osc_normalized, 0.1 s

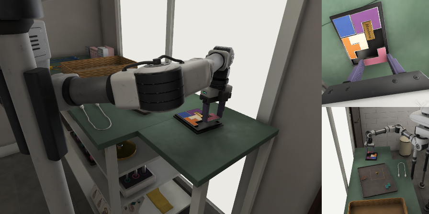R 572 -469 42, 0 0 -100, 73 -69 0, 64. Base. Camera -143 -457 403, 87 23 -43, 27 -96 3

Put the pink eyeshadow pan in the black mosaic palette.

[0.003, 0.005, -0.026, 0.000, 0.000, 0.000, -0.06, 0.000, 0.000, 0.000]
